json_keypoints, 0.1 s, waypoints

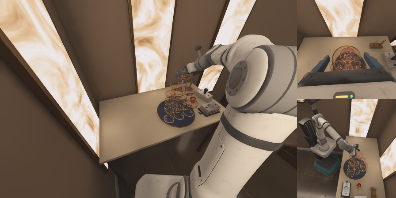R 639 -52 359, 62 34 -71, 48 -88 -1, 110. Base. Head 3 40. Camera 9 154 662, 77 3 -64, 4 -100 0
{"arm": {"points": [565.2, -93.2, 444.6, 608.3, 4.9, 360.0, 670.1, -109.5, 358.8]}, "base": [0.0, 0.0, 0.000], "head": [0.044, 0.694]}

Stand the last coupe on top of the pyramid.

{"arm": {"points": [542.5, -113.2, 485.9, 584.8, -14.8, 401.3, 647.7, -128.6, 400.3]}, "base": [-0.3, 0.0, 0.000], "head": [0.043, 0.690]}
